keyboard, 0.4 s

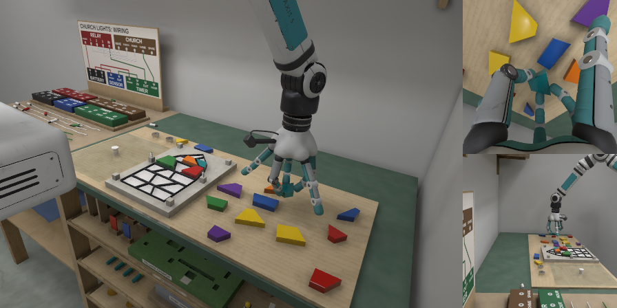R 148 359 571, 0 100 -1, 72 0 69, 36, tips 0 -25 146, 104 -34 137, 16 21 146, -15 21 147, -105 -34 136. Base. Camera 438, 2 44 90, 100 -5 0

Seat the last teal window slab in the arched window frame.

> a84 r5 w33 q35 x3
